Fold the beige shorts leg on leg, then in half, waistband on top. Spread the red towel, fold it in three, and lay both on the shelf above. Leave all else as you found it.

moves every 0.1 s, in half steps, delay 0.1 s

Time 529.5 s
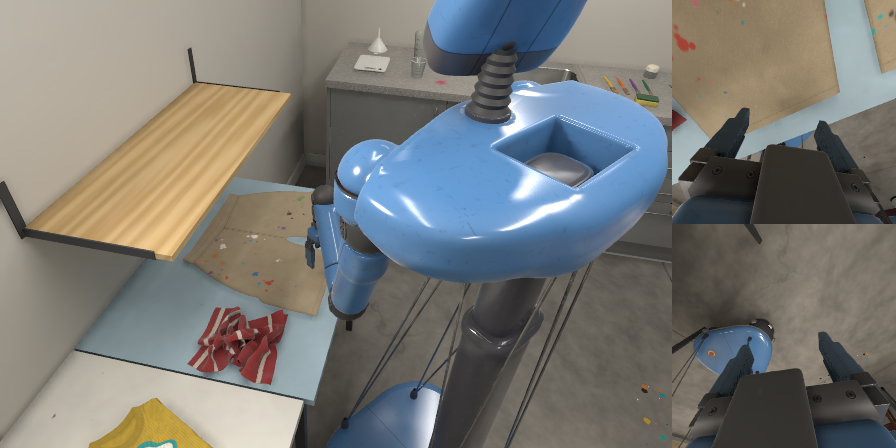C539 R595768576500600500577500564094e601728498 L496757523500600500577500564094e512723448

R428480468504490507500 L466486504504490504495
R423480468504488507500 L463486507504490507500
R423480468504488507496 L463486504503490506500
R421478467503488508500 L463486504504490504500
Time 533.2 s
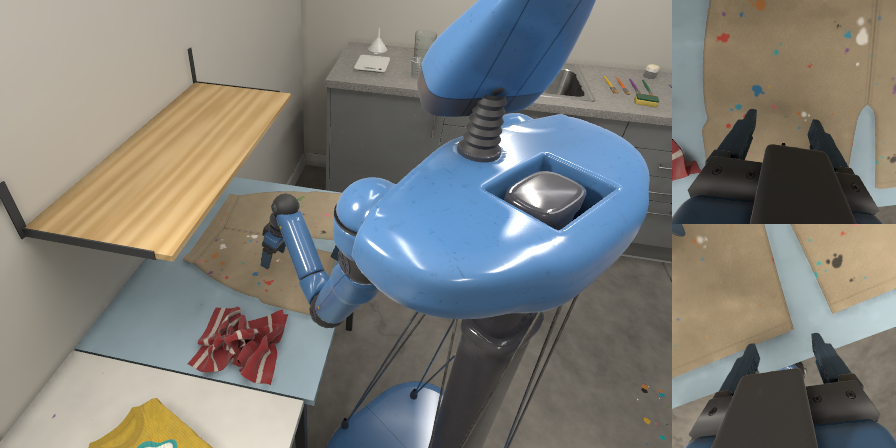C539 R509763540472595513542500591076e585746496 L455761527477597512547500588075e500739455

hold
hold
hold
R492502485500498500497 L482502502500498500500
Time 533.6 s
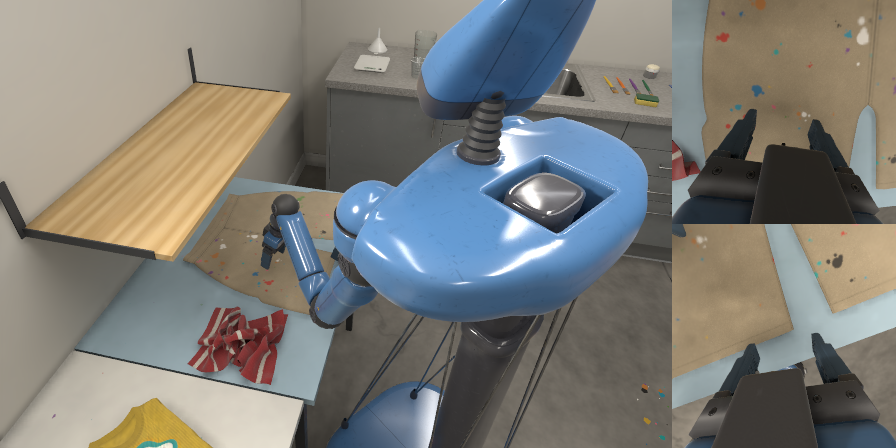C539 R509763540472595513542500591076e585747496 L455761527477597512547500588075e500739455

R484502468500494500500 L462502505501494501497
R476502450500492500500 L442502509501492501500
R470502436499490499500 L427502511500492503500
R466502432500488500497 L420502512500492503500
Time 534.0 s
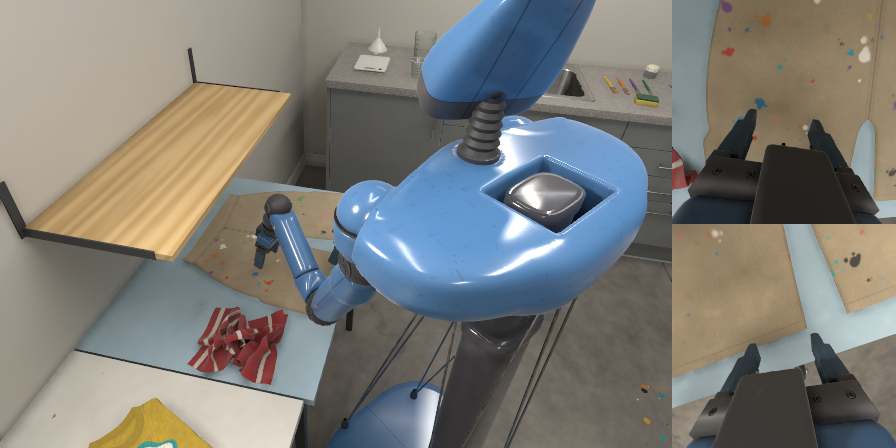C539 R506764533471595512539500592073e585747494 L447762528476596512544500590072e497737457

R466502432499488501494 L417504512501490501495
R467502430499488501500 L417504512501490501500
R467500430500488500500 L420502512502490504500
R466502432499488499500 L421502514502490504500
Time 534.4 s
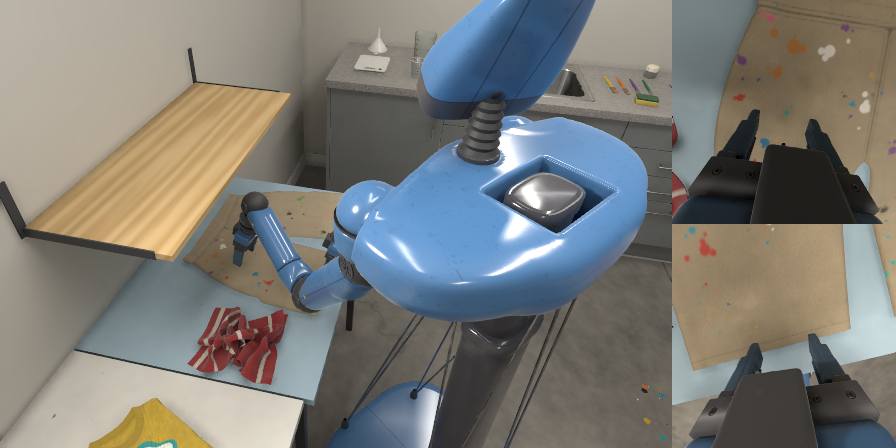C539 R498764518470595510531500595067e583747492 L429763531475596510537500593067e487731462

R467502433499488499496 L420502512501490501496
R467502433499488501500 L420502512501492501500
R467502430499488501500 L420502512502492504500
R467502430500488500500 L420502512502490504500
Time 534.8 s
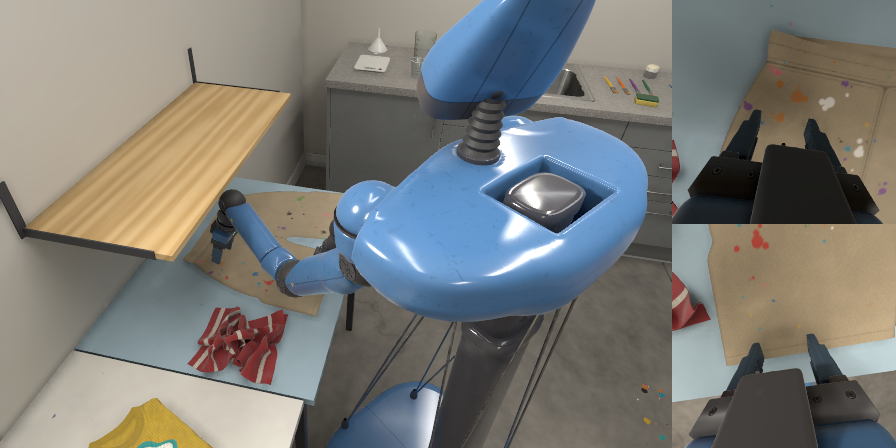C539 R491765503470595507522500598063e578746489 L411764534473596509530500595063e477722468

R467502433500490500497 L423502512501490501497
R474500446499492501500 L437500512501492501500
R482500464499494501500 L456500508
R491500480 L479500505500498503500
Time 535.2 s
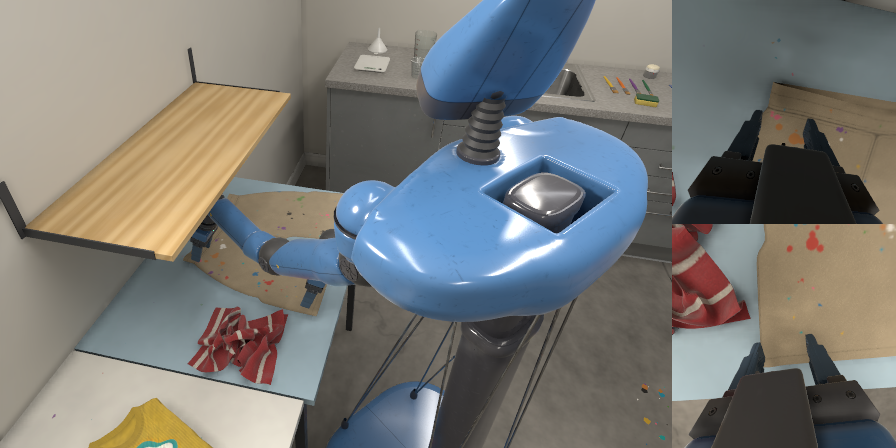C539 R484765488470595505514500599060e573744486 L394764536471595507524500597060e466708473

R498498493500498500500
L501498501
hold
L500500500
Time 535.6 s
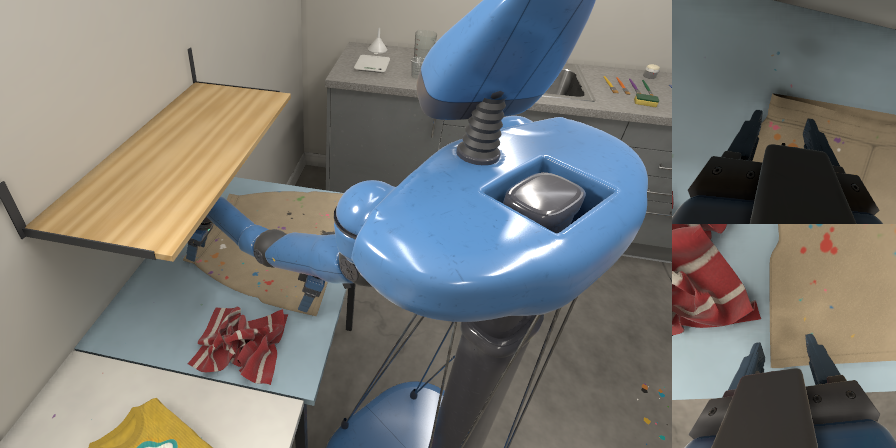C539 R483765486470595504512500599060e572744485 L392764537470595507523500597060e464704475

R500504500 L499504499
R501508499 L494508497
R504512498 L493512496
R506514497 L491516495
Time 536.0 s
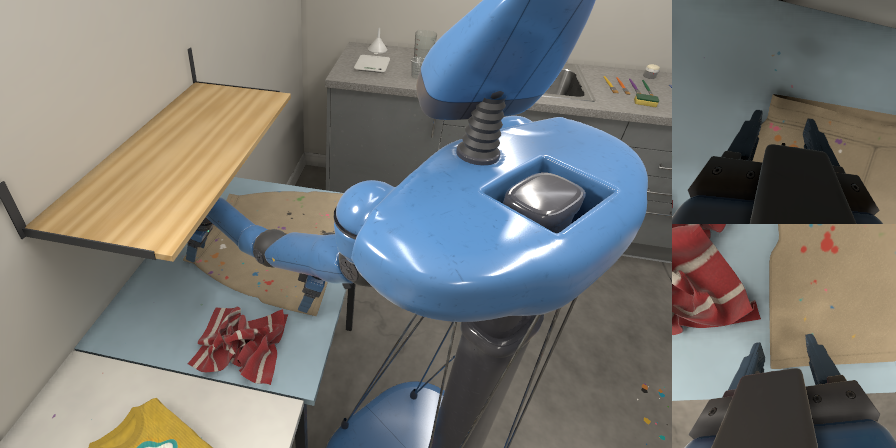C539 R483766486469595504512500599060e573744485 L391766536470595507523500597060e464703475

R504516496 L490518493
R504516496 L489516495
R503512497 L491512497
R503508497 L496510496
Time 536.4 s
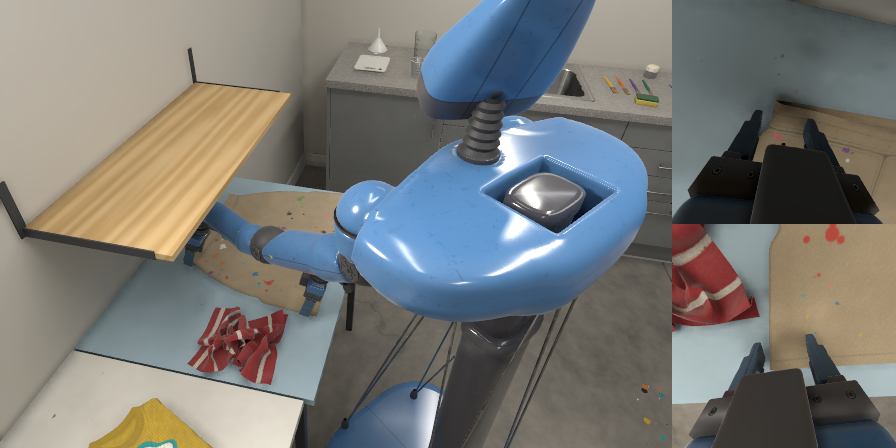C539 R484769485470595504512500599060e575745485 L389769535470595507523500597060e462701475

R501504499
hold
L500500500
hold
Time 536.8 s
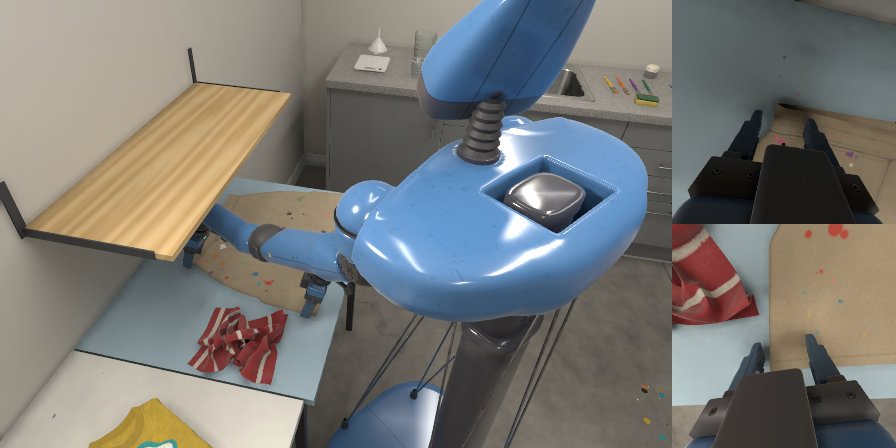C539 R484771485470595504512500599060e576745485 L388771535470595507523500597060e461700475

hold
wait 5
R500502500 L499502499
R500504500
R500504500 L501504499
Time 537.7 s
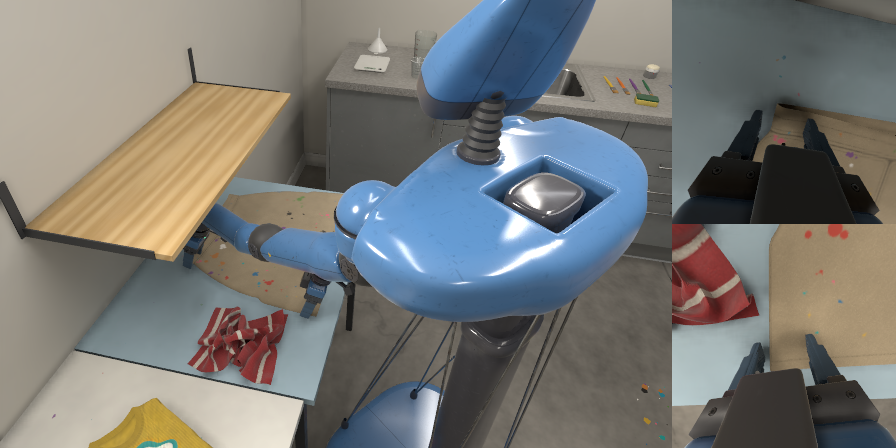C539 R484771485469595504512500599060e576745485 L388771535470595507523500597060e461699475

R500504500 L501506499
R500504500 L500508500
R500506500
L500508497
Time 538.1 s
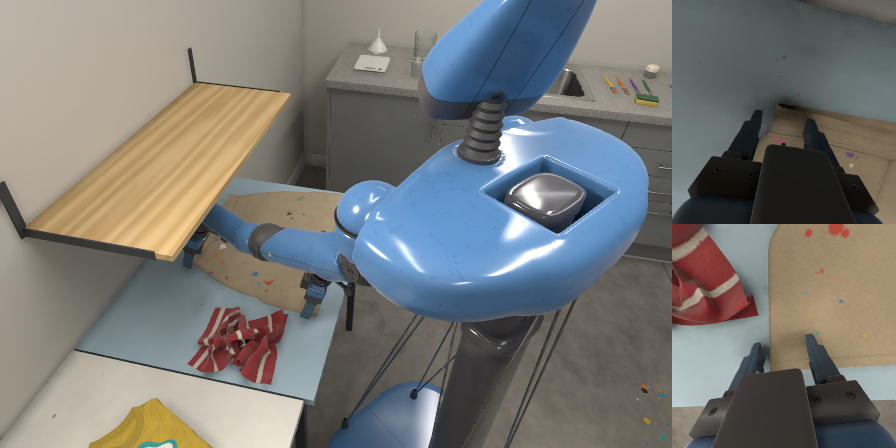C539 R484771485469595504512500599060e576745485 L388771535470595507523500597060e461699475

hold
hold
R501506501499500499493 L500508500499500499493
R502506504499500499487 L501508501499500499487
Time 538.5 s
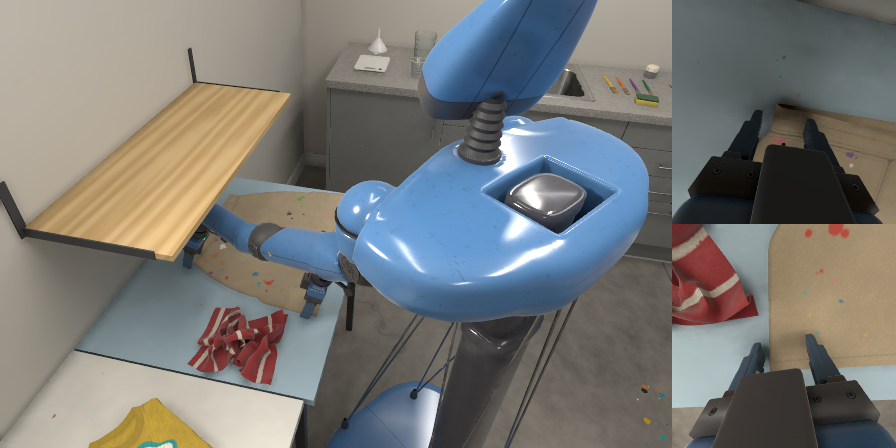C539 R484771485469595504512499599060e576745485 L388771535470595508523499597060e461699475

R500506506 L502508504
R502506507499500499480 L502508504499498501488
R502506507 L503508503
R502506504497500500490 L501508501497500500493
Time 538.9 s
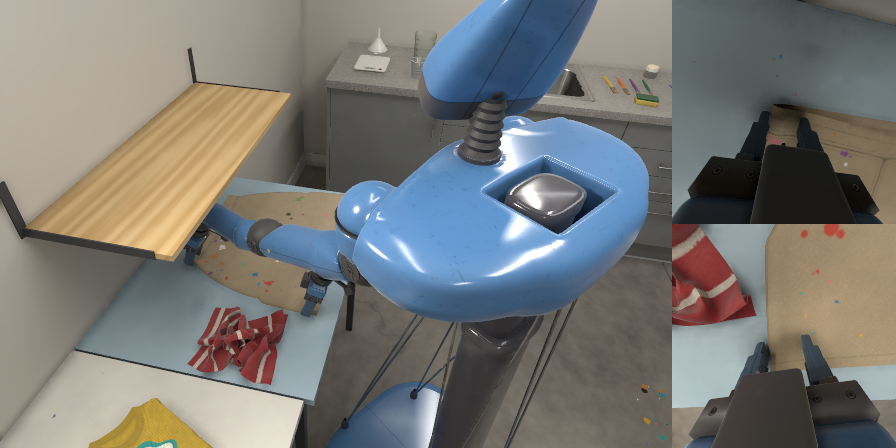C539 R484771486469595504512499599042e576745485 L388771536470595508522499597040e460697476

R500506503 L503508503
R500506503499500499494 L501508501497500500493
R500506506 L503508503e492468512
R500506506499500499493 L501508501499500499493e495468509
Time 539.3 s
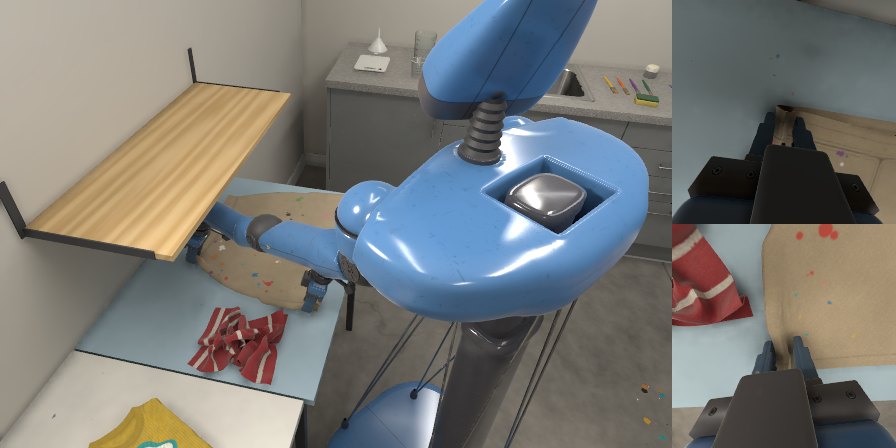C539 R484771487469595504512500599027e576745485 L389771537470595508523500597027e460693478

R502506507 L503508503e500486503
R500506506499500499492 L503506500499500499493e506506497
R500506506
R502506507
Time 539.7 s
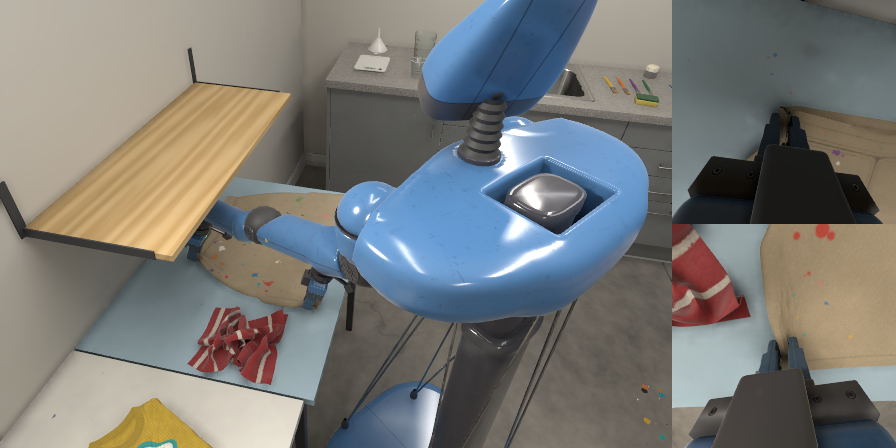C539 R484771488469595504512500599015e576745486 L389771538470595507523500597014e459689479

hold
hold
hold
R500506500500500500493 L501508499500500500493
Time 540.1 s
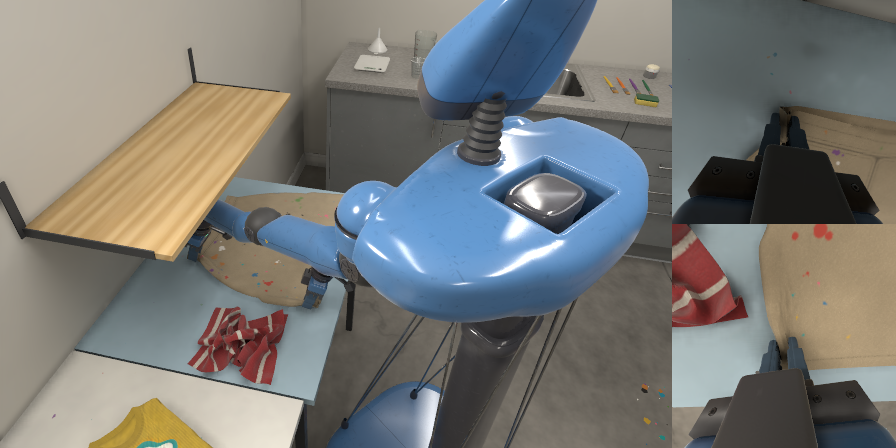C539 R484771489469595503512500599014e576745486 L389771538470595507523500597014e459690479

R500506500500500500493 L501508499500500500493
R501506501500500500493 L501506499500500500493e500502503
L501508499499500499494e501492501
Le500496500
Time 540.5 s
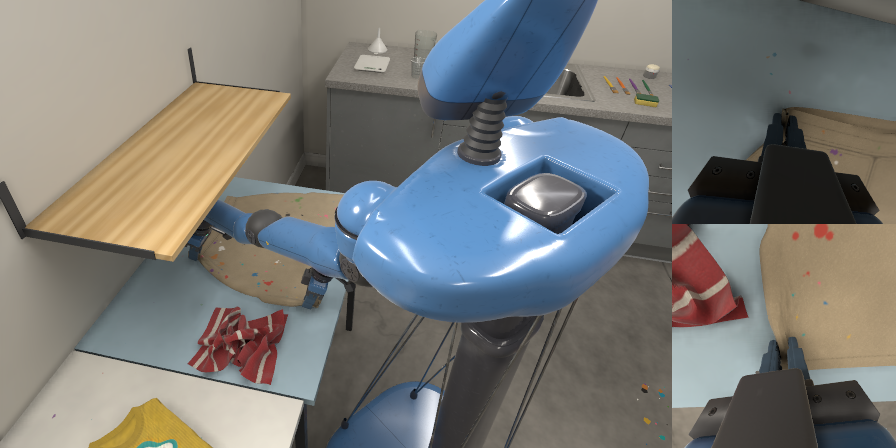C539 R484771489469595504512500599014e577745486 L389771538470595508523499597008e460691479

R500506500500500497500
hold
R500506500499500499494
R500506500499500499494
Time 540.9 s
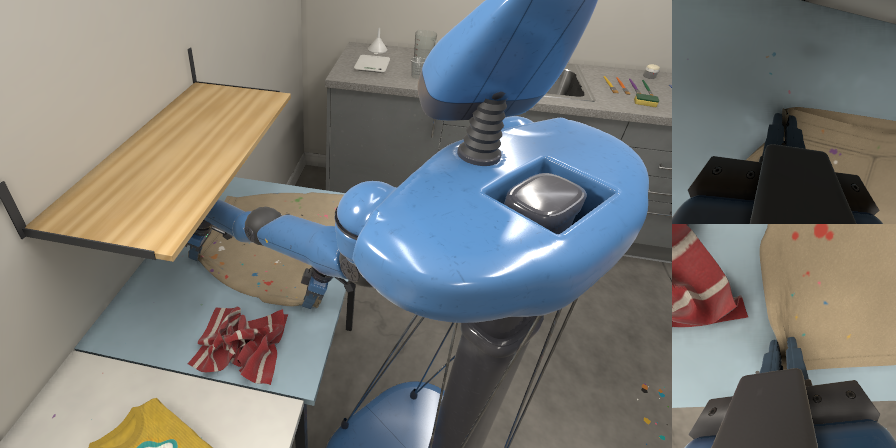C539 R484771489469595504512500599012e576745486 L389771538470595508523499597007e459690479

R501506501501500499494
hold
R500506500
R500506500499500499500
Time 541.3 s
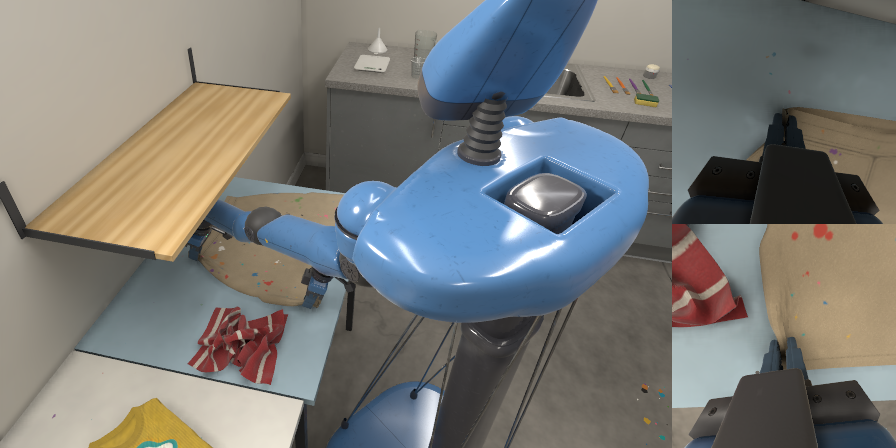C539 R484771489469595504513500599012e576745486 L389771538470595508523499597007e459690479

hold
hold
hold
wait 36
R502496504499500501500 L501502499497500503500
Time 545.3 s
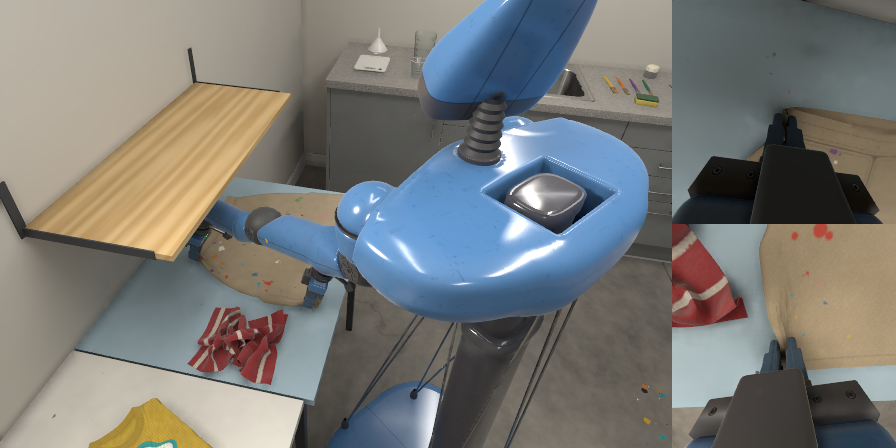C539 R484771489469595504513500599012e576745486 L389771538470595508523499597007e459690479

R505484510496502504500 L506496500497500506500
R508472515492506506495 L510486501497502509500
R509458520489506509495 L511478503496504513500
R512454522489508512495 L510474507496504513500
